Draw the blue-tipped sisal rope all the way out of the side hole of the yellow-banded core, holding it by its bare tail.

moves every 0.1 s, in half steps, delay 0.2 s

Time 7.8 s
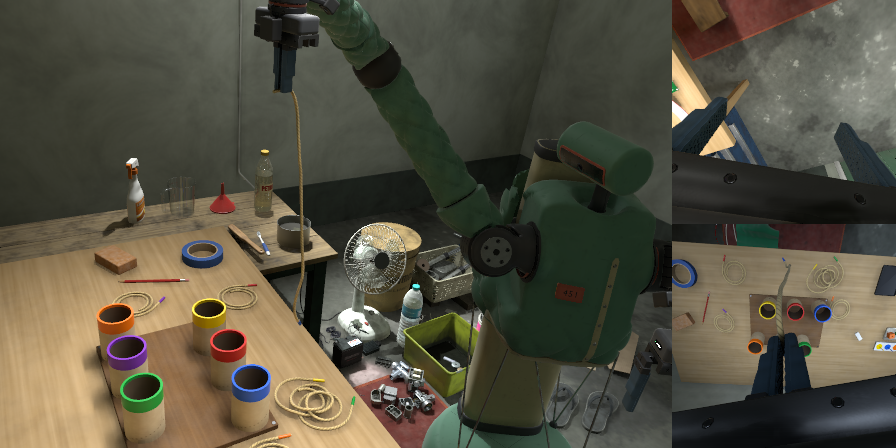C527 R484564496500600500573500432005e532569595 L638646403500600500600500495110e757610438

hold
R496506501
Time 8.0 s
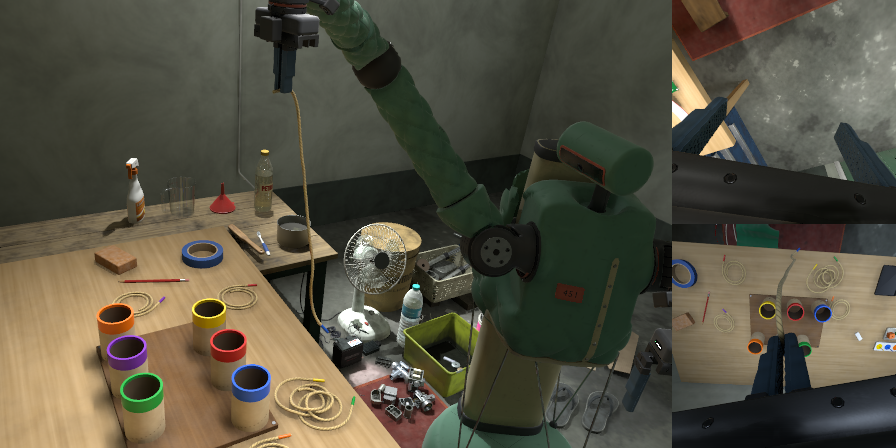C527 R484564496500600500573500432005e532569595 L638646403500600500600500495110e757610438

hold
hold
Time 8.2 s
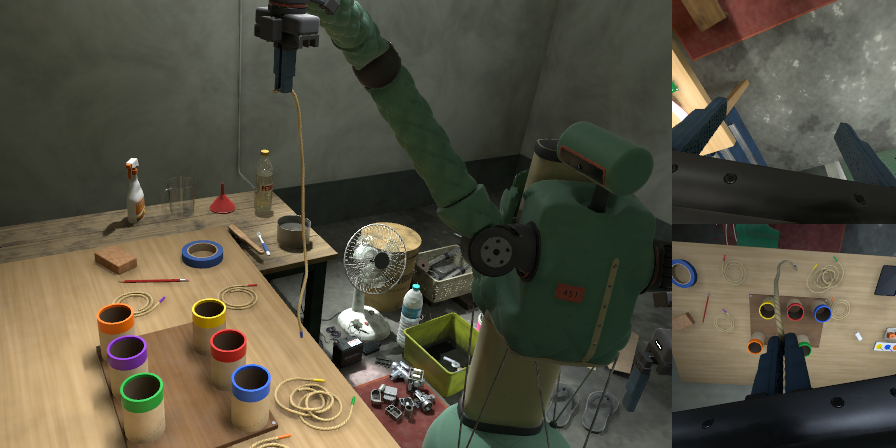C527 R484564496500600500573500432005e532569595 L638646403500600500600500495110e757610438

hold
hold
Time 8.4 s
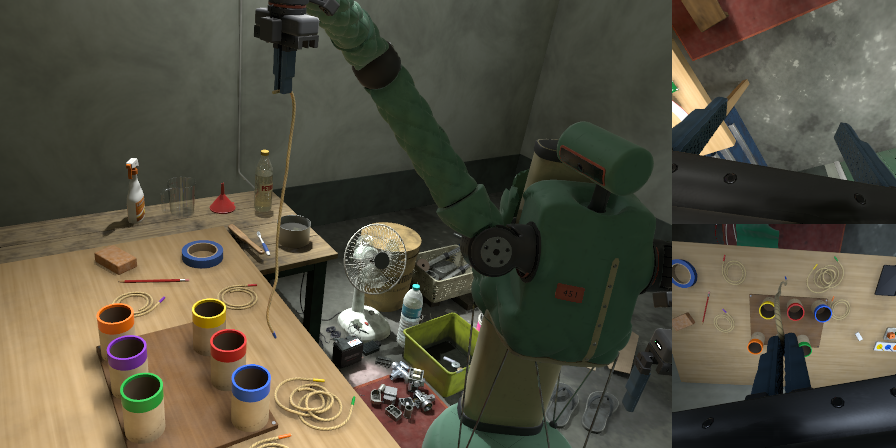C527 R484565496500600500573500432005e532570596 L638646403500600500600500495110e757610438

hold
hold
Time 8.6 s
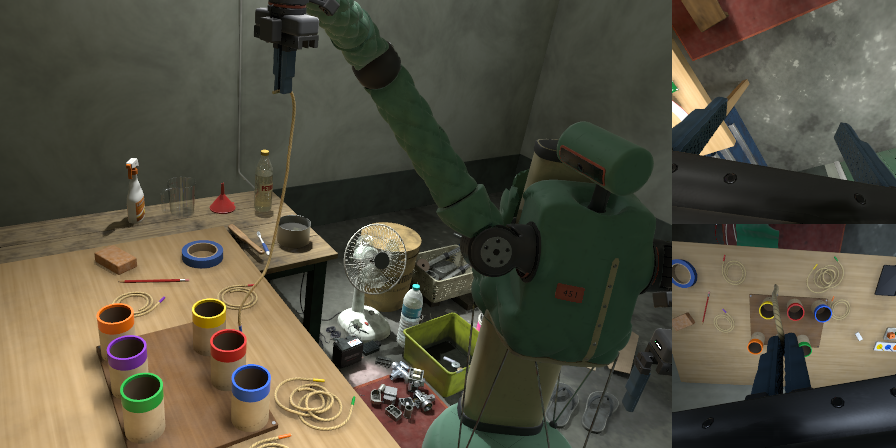C527 R484565496500600500573500432005e532570596 L638646403500600500600500495110e757610438

hold
hold
